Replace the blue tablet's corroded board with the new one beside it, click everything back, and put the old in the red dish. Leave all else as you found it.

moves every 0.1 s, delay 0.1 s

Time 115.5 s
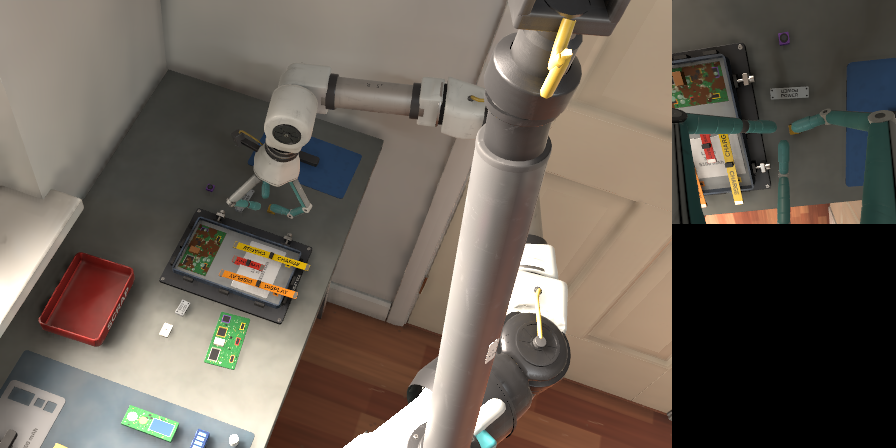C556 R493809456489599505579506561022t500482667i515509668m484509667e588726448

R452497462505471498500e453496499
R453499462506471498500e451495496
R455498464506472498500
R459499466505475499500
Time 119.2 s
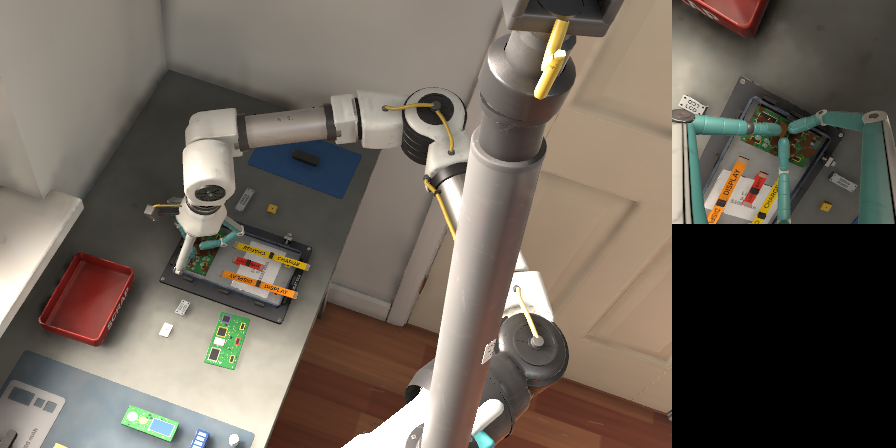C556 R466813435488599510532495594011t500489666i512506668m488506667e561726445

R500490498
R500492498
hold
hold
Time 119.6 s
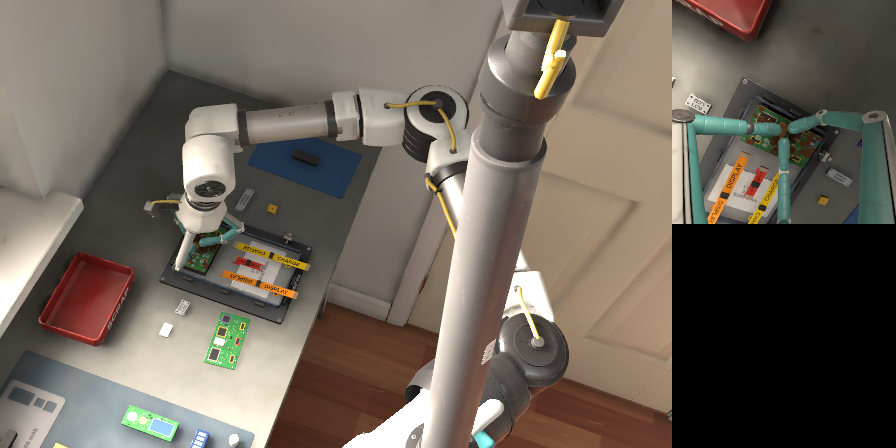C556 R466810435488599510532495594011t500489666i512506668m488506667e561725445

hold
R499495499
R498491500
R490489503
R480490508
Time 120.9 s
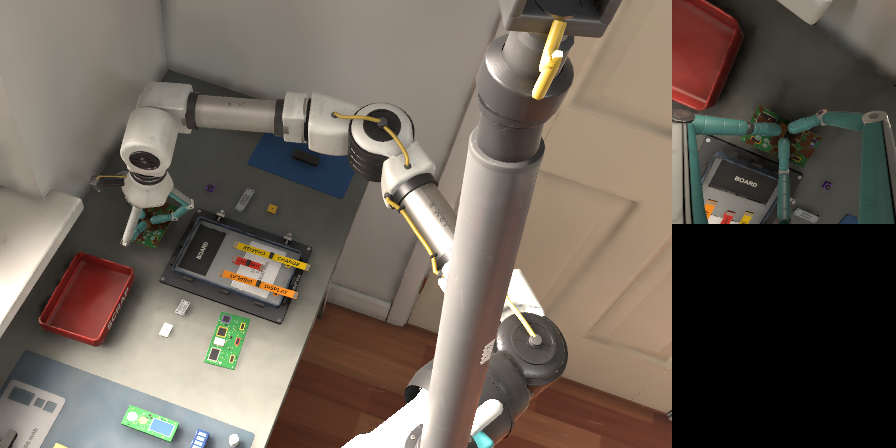C556 R442811445489599509532495595011t500489666i512506668m489507667e540729437

R500512499
R500508498
R500505499
Rt500504498i492496495m507496496
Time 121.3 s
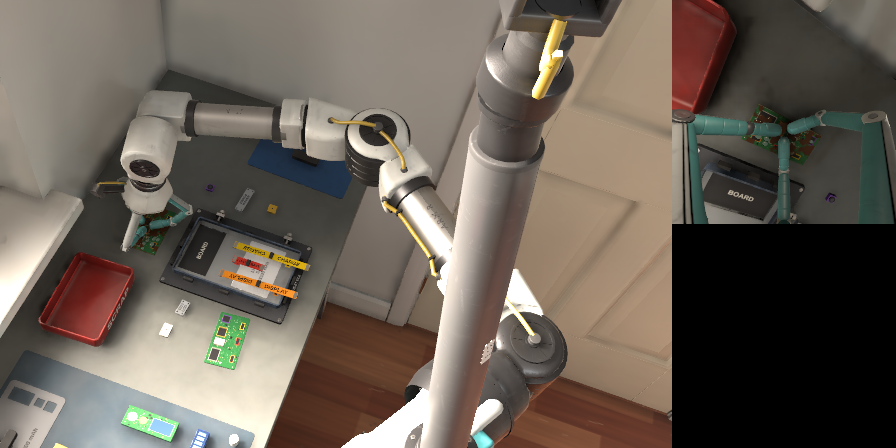C556 R442816446488599510532495595001t500493664i506503665m494503664e539732437

R500501499t500504499i495498498m504498499
Rt500498503i501501503m499501503
Rt500501504i499499504m501500504
Rt500501503i498499502m502499503
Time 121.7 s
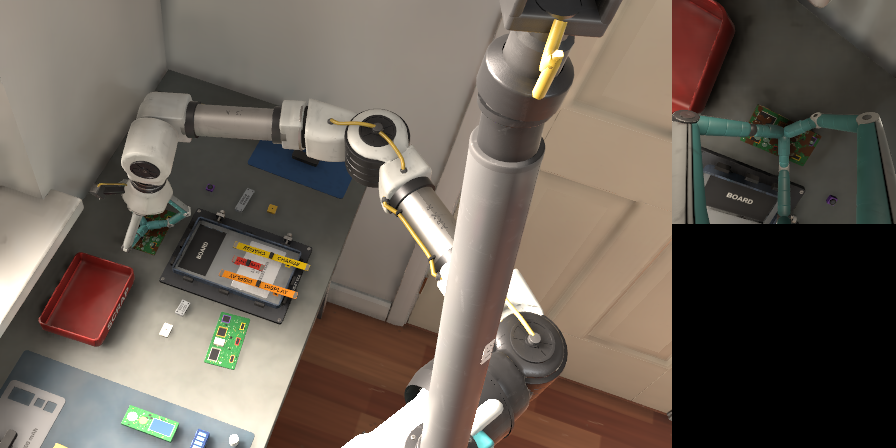C556 R442816446488599510532495594001t500494666i506503667m494504666e539732437

Rt500503502i496498501m503498501
Rt500500501i498499498m501499499
R500499499t500504498i494496496m505497497
Rt500507496i490494493m509494494
Rt500508495i488493493m511493493
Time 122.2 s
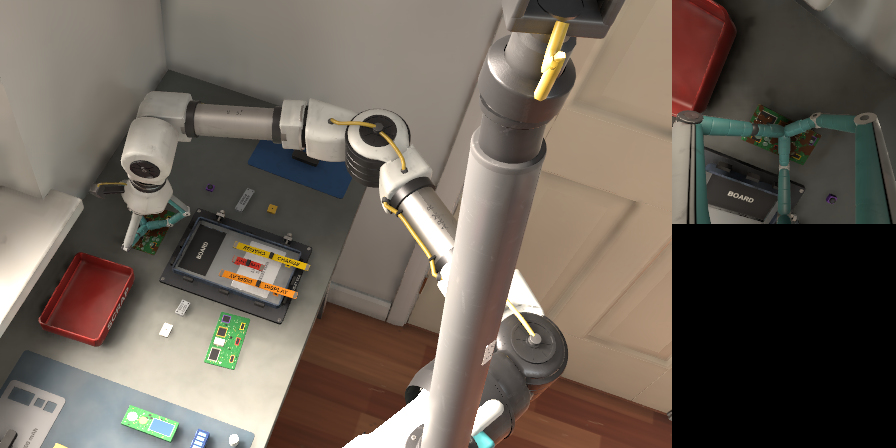C556 R442816446488599510532495594000t500495667i505503668m495503667e539732437

R500499499t500508495
Ri489494493
R500497499t500506496i491495494m509495494
R500493499499500498500t500496499i500500497m499500498
R500490499497500496500t500482501i514509500m486508500
R499489499494500493500t500477501i520513501m480512501
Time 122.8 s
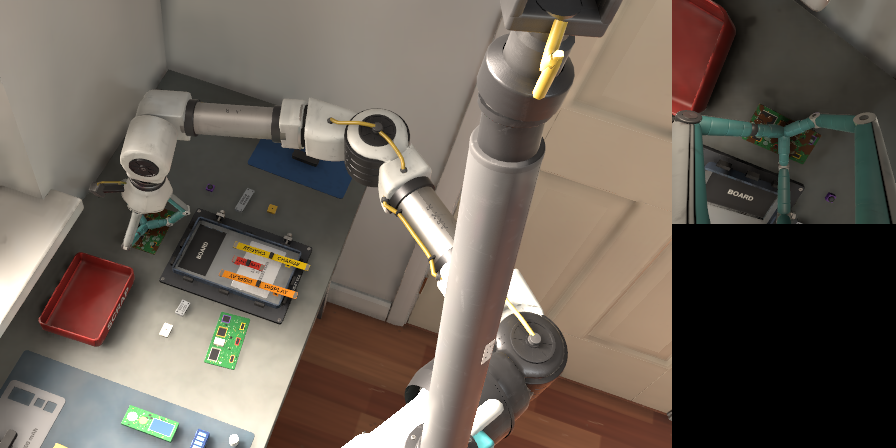C556 R442814446490599508532495595004t500490666i507504666m493504666e538731436

R499491499493500492500i518511502
R499494499494500493500
R500496498496500495500i503501500
R501498498498500497500
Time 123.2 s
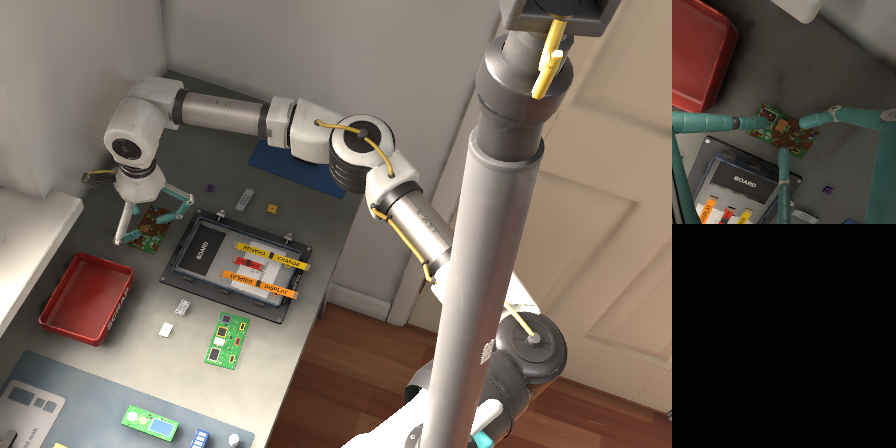C556 R442812446498600501532500595044t500472667i524515668m476514668e533732433

hold
hold
hold
R503495494t500501501i498499500m501499500
R508491487501499501500t500507501i493496500m506496500
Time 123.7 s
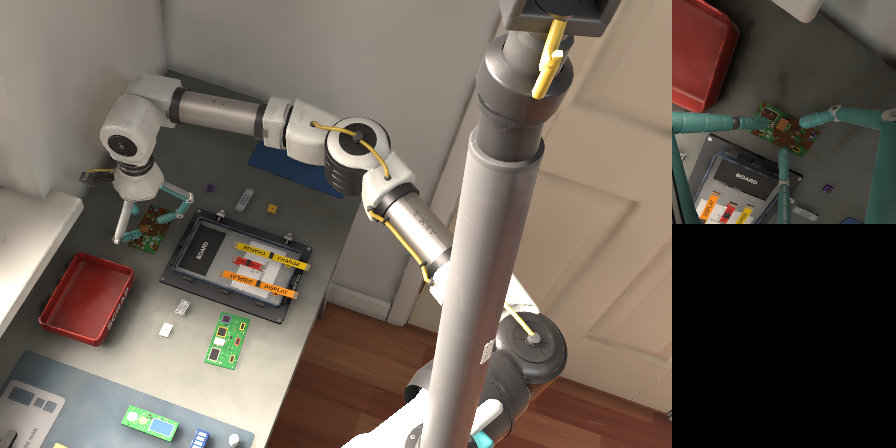C556 R442812445500600500532500595044t500471667i525514668m475514668e531732432

R516487476t500511501i490494500m510494500
R524487465502498502500t500503498i496498498m504498498
R530490456502498502500t500501500i499499500m501500500
R534495451502497503500t500501500i500499500m501500500
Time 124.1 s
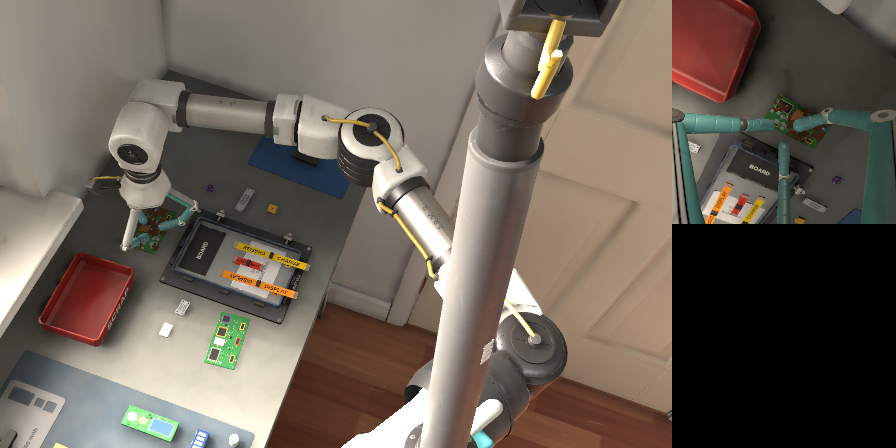C556 R448809437498600502531499595027t500479667i517510667m483510667e541728438

R535497449501497503500t500506499i495497499m505497499
R536499448501497503500t500502500i498499500m501499500
R535499448501498502500t500501499i498499499m501499499e522493508
R535499448502498502500t500504498i495498498m504497498
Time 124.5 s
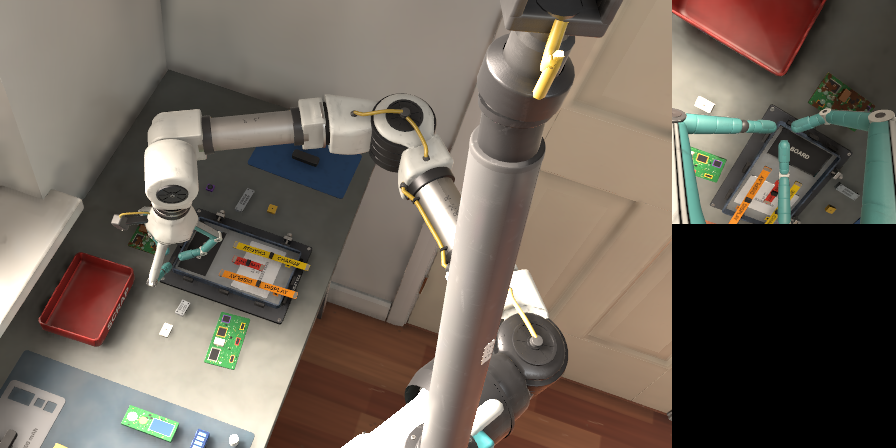C556 R459808422494600504528498596021t500483667i514508667m485509666e549726441

R535499448502497502500t500501500i498499500m501499500
R535500448502497502500t500504498i495497498m505497498
R534501451501497502500t500498502i503501502m498501502
R531502456501498502500
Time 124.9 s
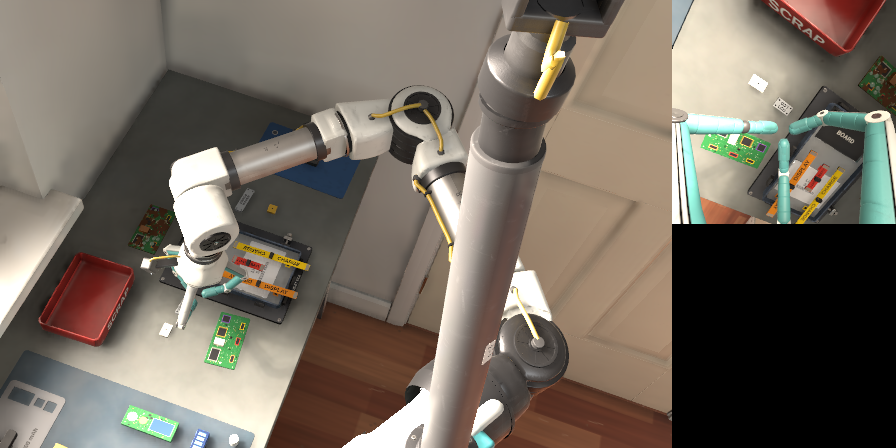C556 R471808405490599507525496597016t500484666i512507666m487507666e554723443

R524505466501498501500i504502502m497502502
R516506476501499501500
R508505486
hold
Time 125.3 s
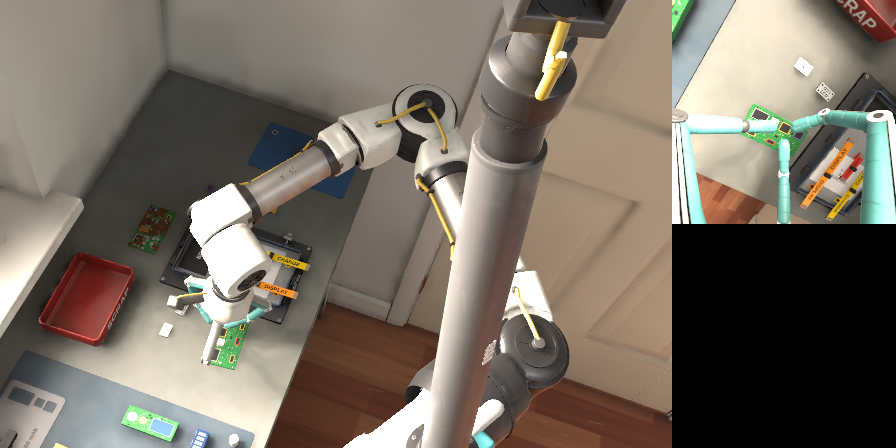C556 R480810392487599508523495597020t500483667i514508667m485508667e555723443

hold
R500499499
hold
R500499499
R500503499e501500500
R499508498
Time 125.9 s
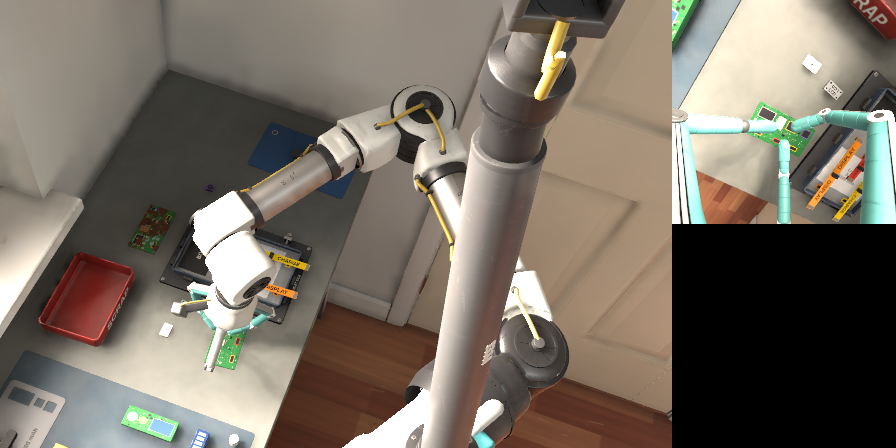C556 R481810391487599508523495597021t500483667i515508667m485508667e555723443

R499511498
R499512498
R500511499
R500509499
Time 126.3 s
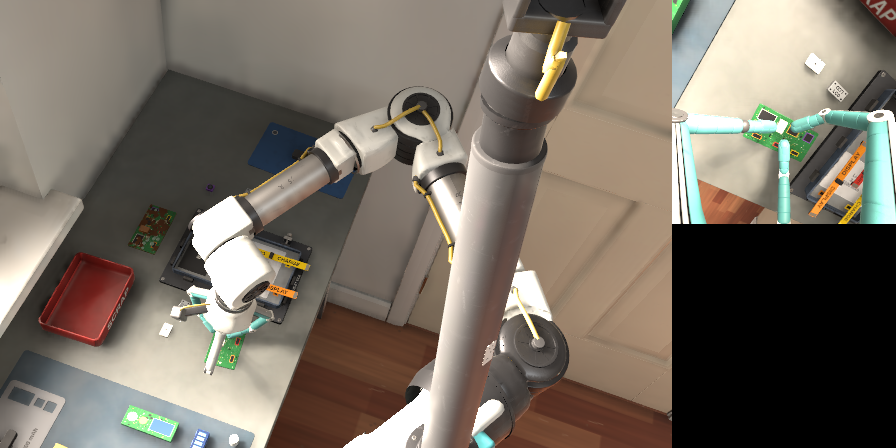C556 R480814391487599508523495597021t500483667i515508667m485508667e554724443

R500505499
R500503499
hold
hold
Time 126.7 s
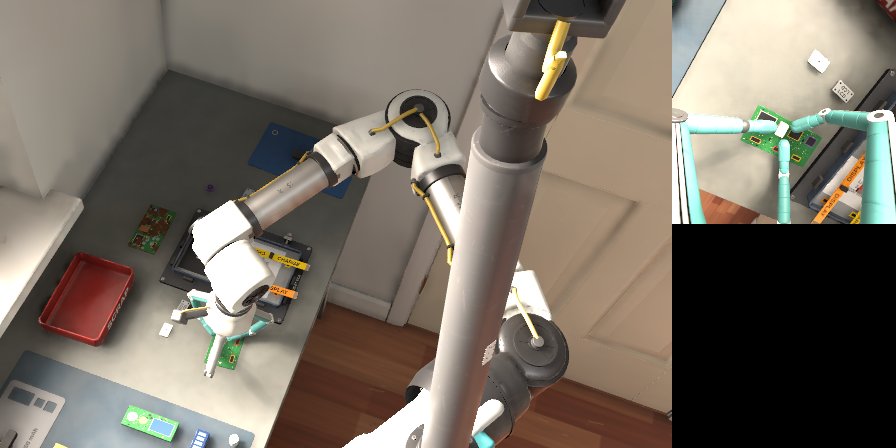C556 R480817391487599508523495597021t500483667i515508667m485508667e554726443

hold
Rt500503500i497499500m502499500
Rt500505500i496498500m504498500
Rt500505500i496498500
Rt500505500i496497500m504498500
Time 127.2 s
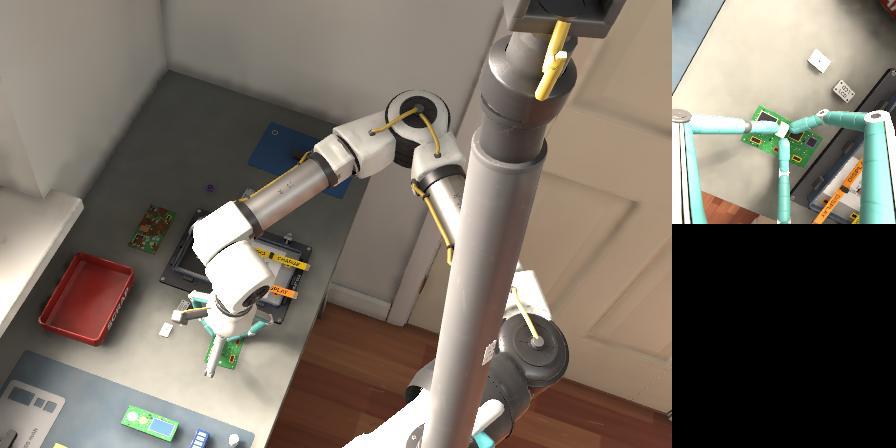C556 R480817391487599508523495597015t500487668i512507668m488507667e554726443

Rt500501499i498499499m501499499
Rt500504497i494496496m505497497
Rt500507494i490494493m509495494
Rt500508495i489494493m510494494
hold
Rt500504498i493496495m507496496
R500498499
R500496499
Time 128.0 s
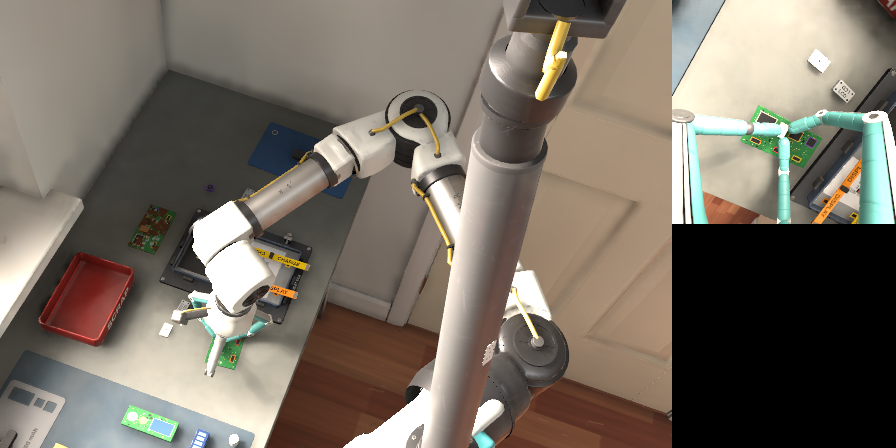C556 R480817391487599508523495597011t500490665i511507668m488506667e554726443

R500494499
R500492498
R500491498
R499491499
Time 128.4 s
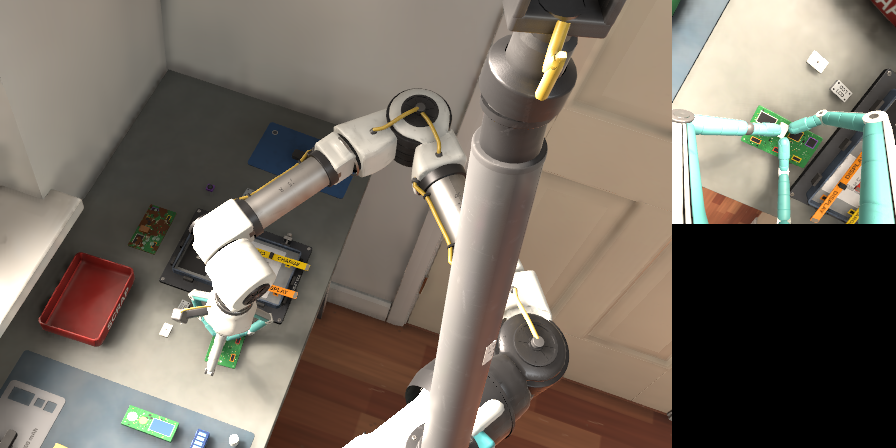C556 R480815391487599508523495597012t500490665i511507667m488506667e554725443

R500491499
hold
hold
hold
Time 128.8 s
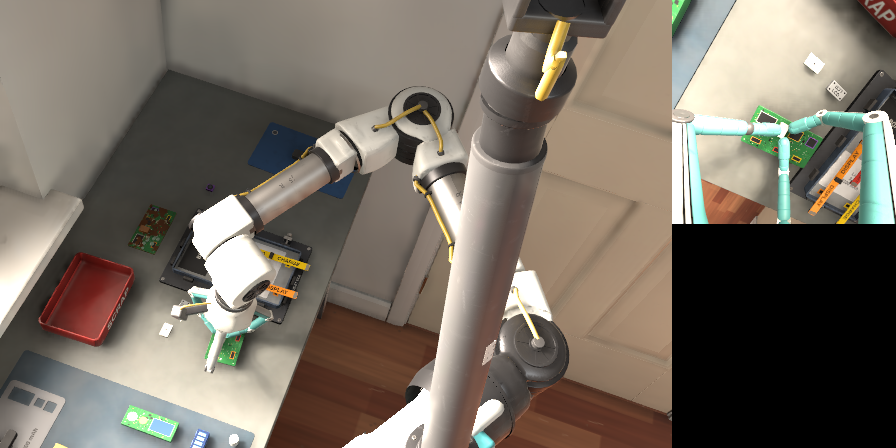C556 R480813391487599508523495597012t500490665i511507667m488506667e554724443

hold
R498494502
R496489508
R492484521500502500500
R488483535500502501500
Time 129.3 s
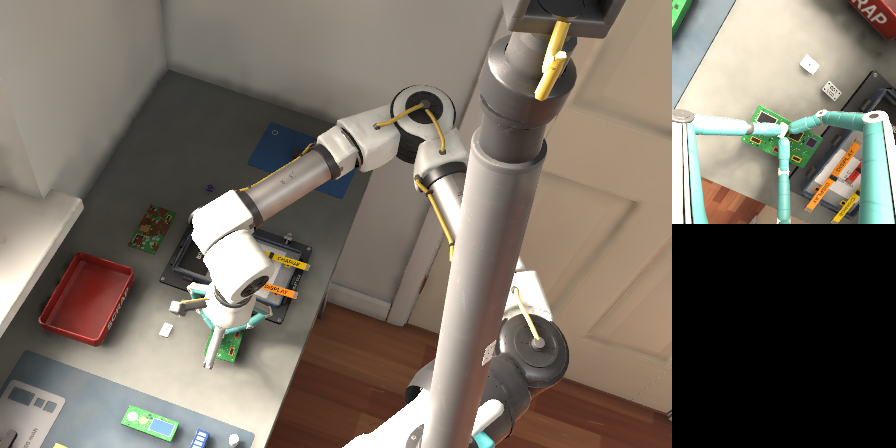C556 R480811393487599508523495597012t500490665i511507667m488506667e555723443

R484487548500503501500
R482492556500504502500e521502506
R480497559500504502500e517504505
R479498560500504502500e513505504
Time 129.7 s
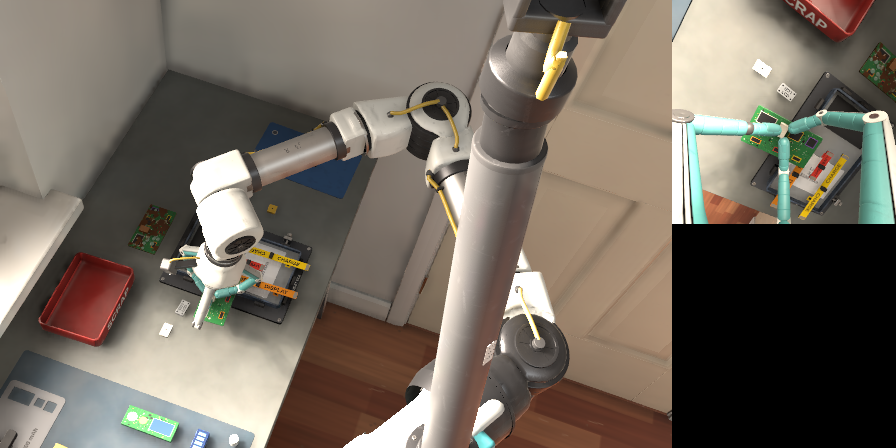C556 R473807412486599508527496596012t500490665i511507667m488506667e562723445

R480499557500504502500
R482500553
R486506541500503501500
R491511528
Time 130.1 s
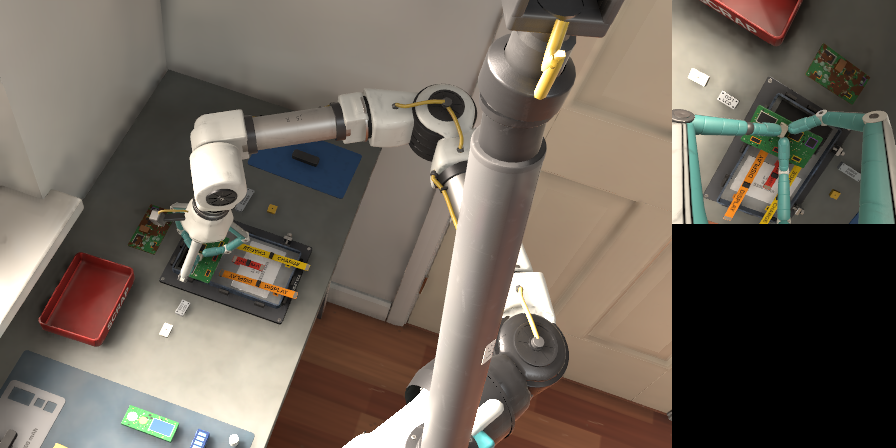C556 R467807429485599508531497595012t500490665i511506667m488506667e564724446

R495515514
R498513505501500501500
R499508500
hold
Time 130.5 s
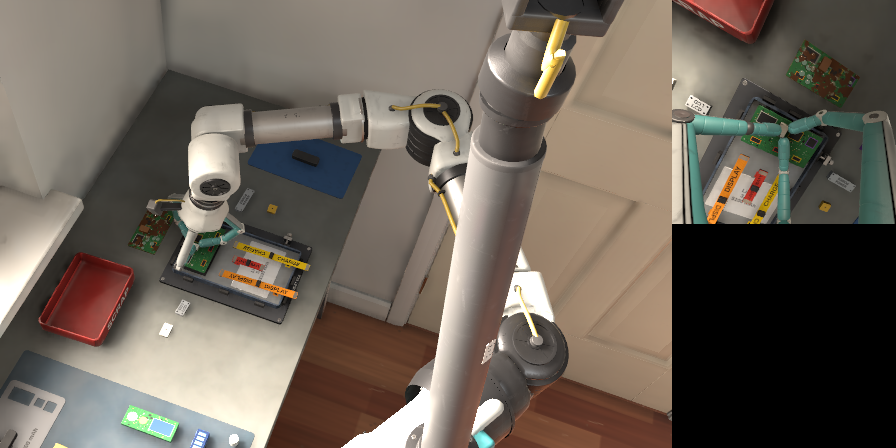C556 R465812435485598508532497595012t500490665i511506667m488506667e563728446

hold
hold
R501500498501500501500
R501501498
R501502498
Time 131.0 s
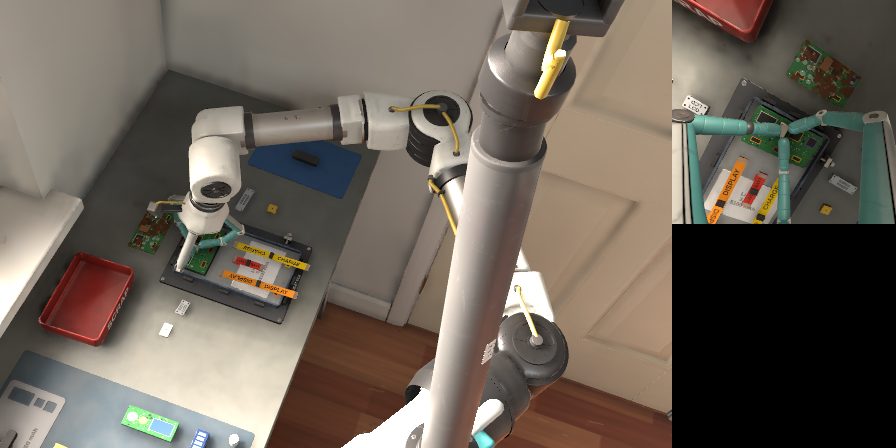C556 R465813435484598508532497595012t500490665i511506667m488506667e563728446

R500502499501500500500
R500502499
hold
R501500498
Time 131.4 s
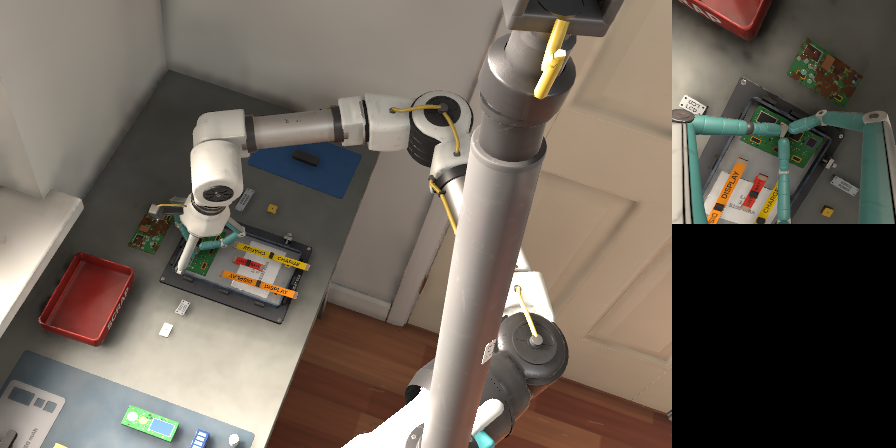C556 R465814435484598509532496595012t500490665i511506667m488506667e564729446

R501499498500500499500
R501500499499500497500
R500501499498500495500
Rt500505498i492495496m509496495
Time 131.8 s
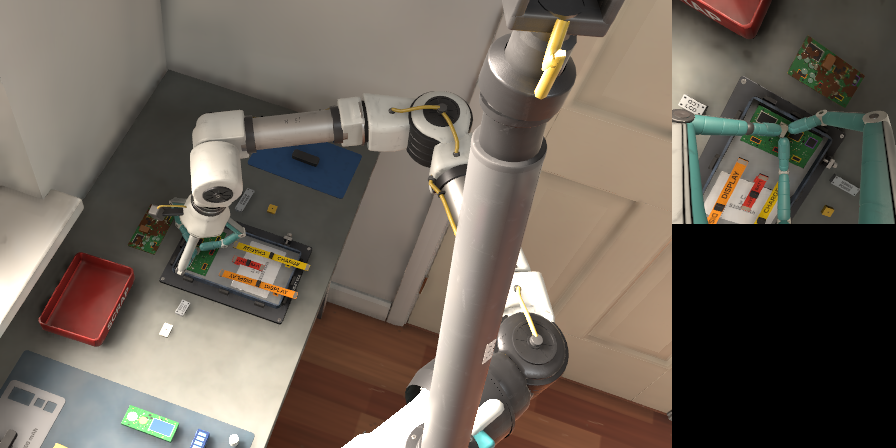C556 R466814435486599509532496595012t500489665i511507667m488506667e562729446

Rt500504499i493496497m507496496
Ri493496496
Rt500505497i492495495m508496495
Rt500506497i491495495m509495495
Rt500505498i493496496m508496496
Rt500502499i497499499m503499499
Rt500499500i501500500m499500500
Rt500498500i501501500m499501500
Rt500497500i502501500m498501500
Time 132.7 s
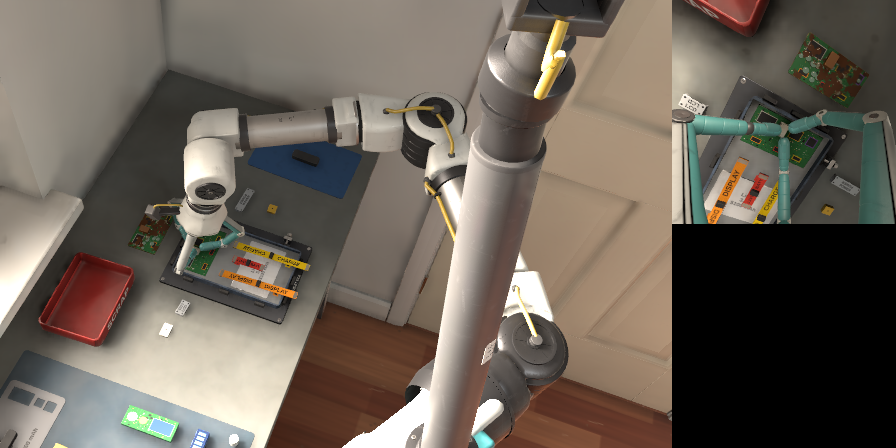C556 R466815435488599508532497595013t500489665i512507668m488507667e561729445

Rt500497500i503502500m497502500
Rt500497500i504502500
Ri504502500
R500498499i503502501
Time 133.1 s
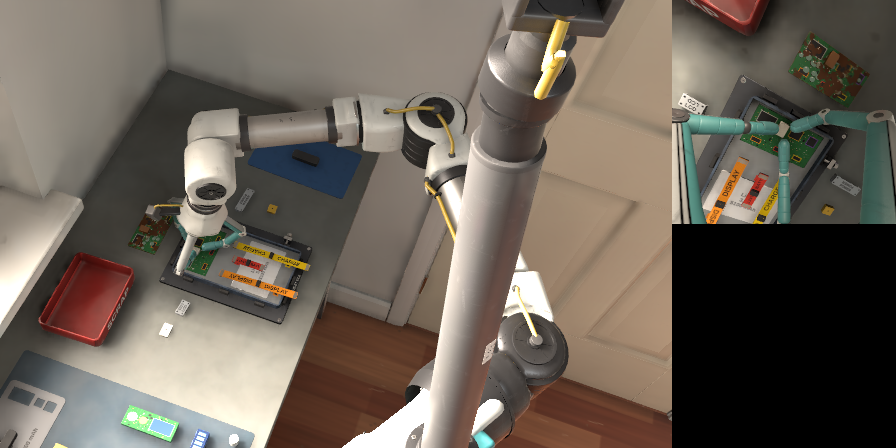C556 R466815435488599508532497595019t500485666i515508667m485508667e561729446

R500495499
R500491499
R503486501500503500500t500499500
R509485505499507499500t500498501i499500499
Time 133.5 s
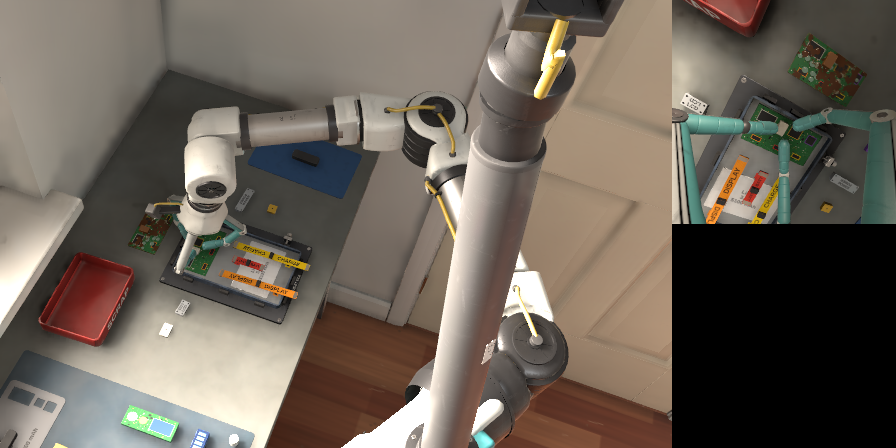C556 R466812435488599508533497595022t500485666i517510668m485508667e562728446

R520488514497514499500i499499499
R530493522496521498500t500498502m499500501
R539497530495527498500t500499501e535500506
R544498533495531497500i499500500e536499505
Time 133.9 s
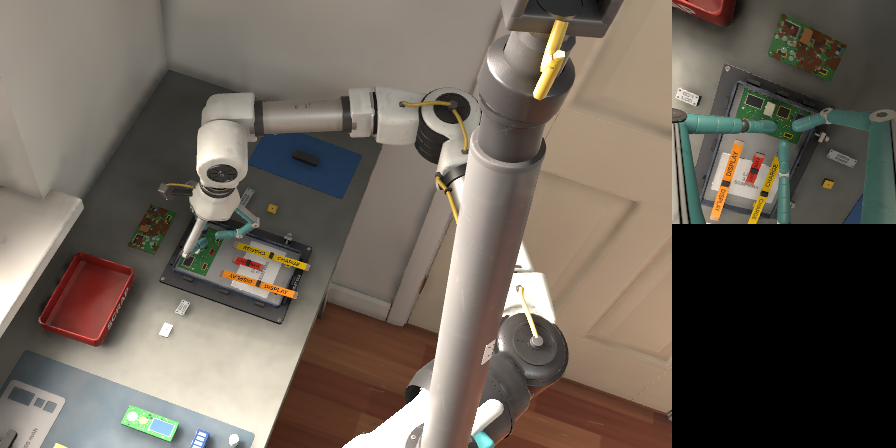C556 R475810442491599506552500585023t500482667i516509667m485508668e570727447

R547499535495533497500e538500504
R546499535495533497500e536500502
R544500534496532496500e533503501
R541500531496529496500e529502500
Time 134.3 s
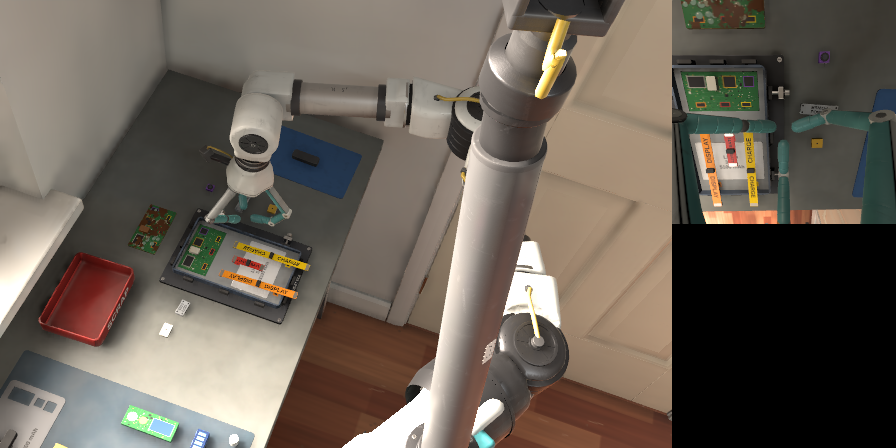C556 R492810454496600502581502558022t500482667i515509667m484508668e583726448

R532502523498523496500e521503500
R521503516499516498500
R511502507
R504501502500503499500
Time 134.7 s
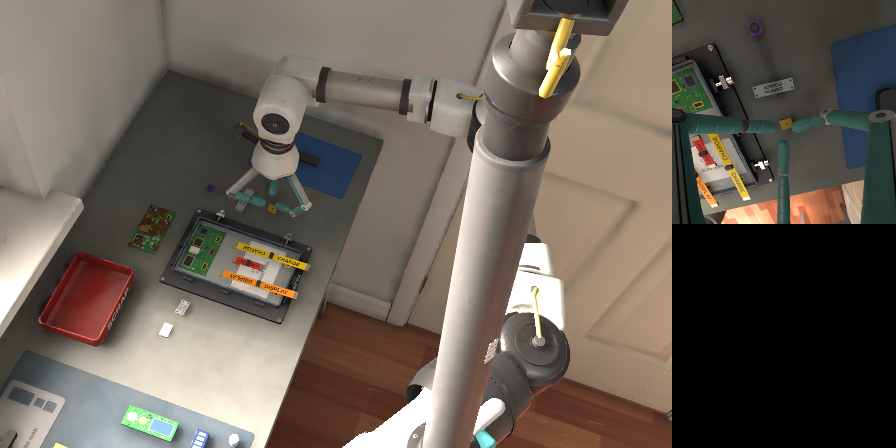C556 R501811461499600500592501539022t500482667i515509667m484508668e589727448

R501499499
hold
hold
R499503498500498500500
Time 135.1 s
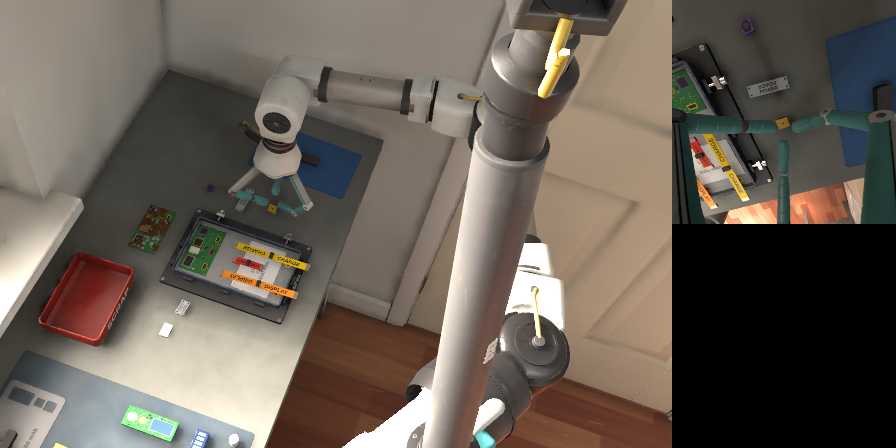C556 R501811461500600500593500538022t500482667i515509667m484508668e589727448

R499507498500497500500
R499511498
R499512499
R500510499
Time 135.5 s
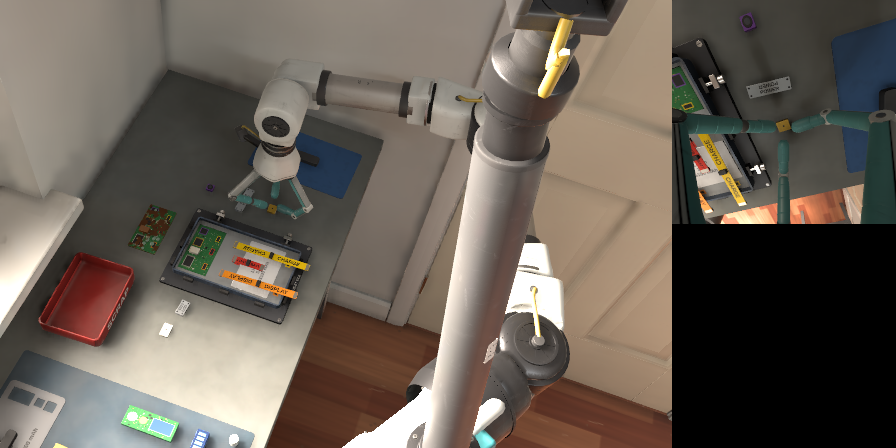C556 R501814461500600500591500540022t500482667i515509667m484508668e589729448

R500508499
R500505499
R500503498
hold
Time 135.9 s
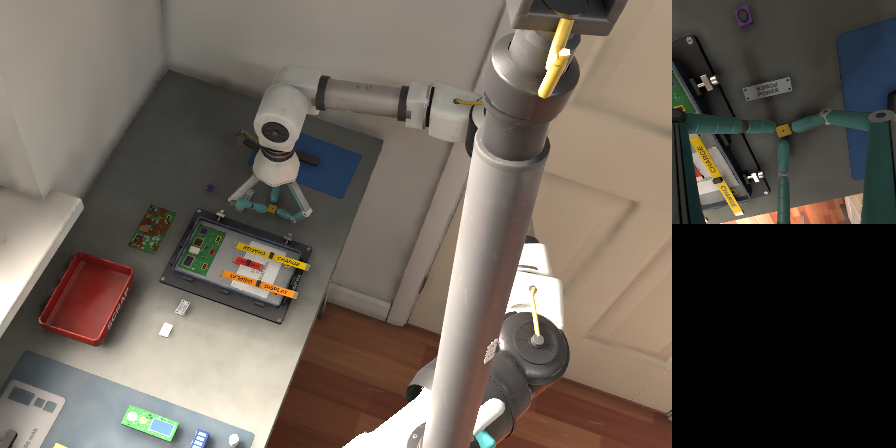C556 R501817461500600500591500540022t500482667i515509667m484508668e589730448

hold
R500499499
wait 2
Rt500505500i496498500m505498500
hold
Rt500505500i496497500m505498500
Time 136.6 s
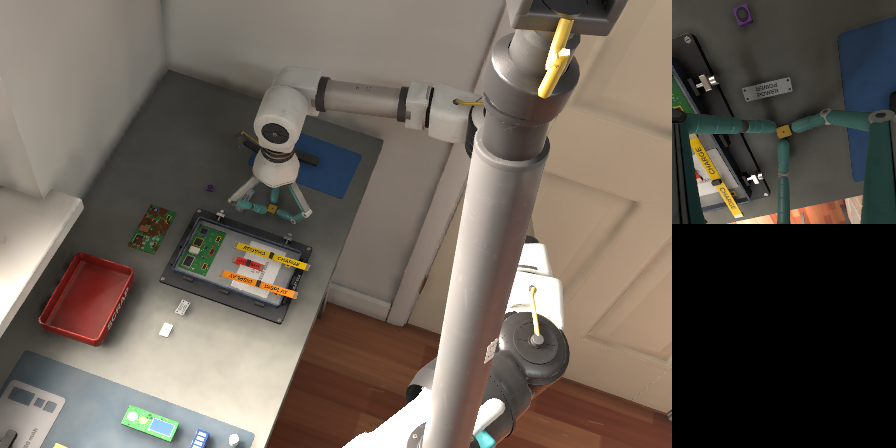C556 R501818461500600500591500540021t500483667i515509667m485508668e589730448

Rt500499500i496497500m500500499
Rt500502499i498498499m503498498
Rt500504497i495497496m506496496
hold
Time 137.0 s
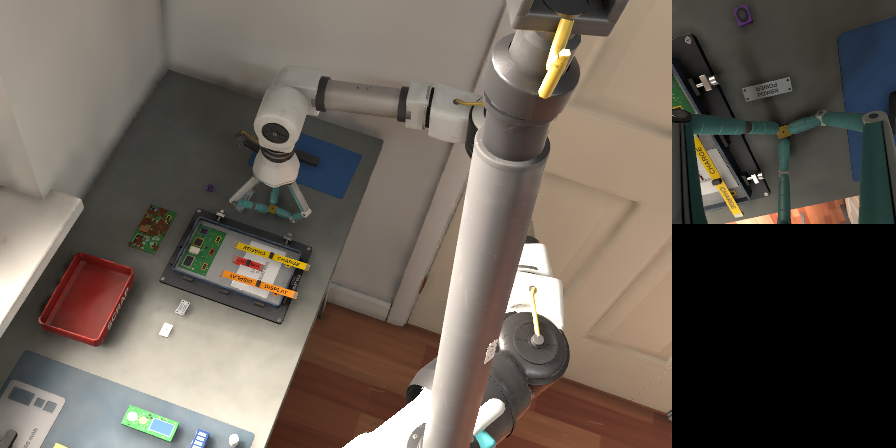C556 R501817461500600500591500540014t500486667i511506668m488507667e589730448

Ri496498497
R500498499
R500497499
R500495499t500505498
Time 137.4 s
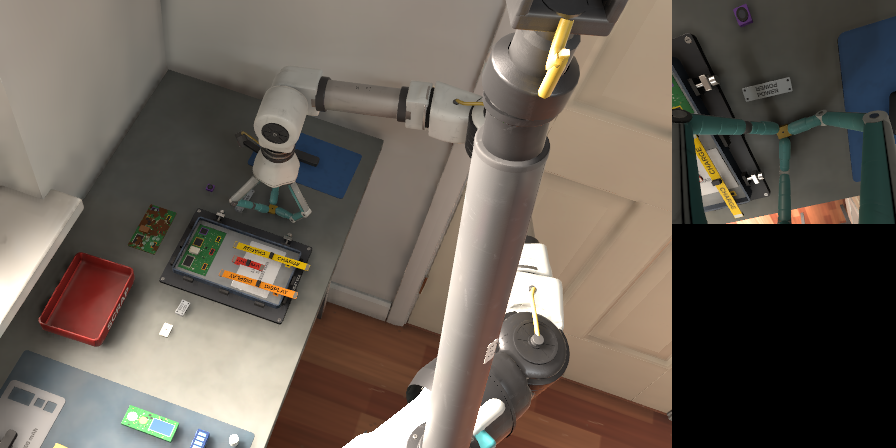C556 R501817461500600500591500540014t500486667i511506667m489508667e589730448

R500493498
R500491498i495498498
R500490498m506495496
R499491499t500505497
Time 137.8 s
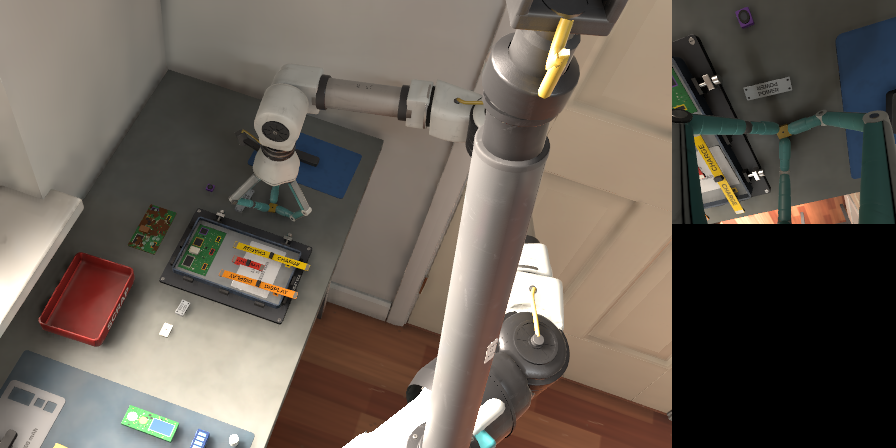C556 R501816461500600500591500540013t500487667i511506667m489508667e589730448

Rm506494496
Rt500506497
Rm507494496
Ri494498497
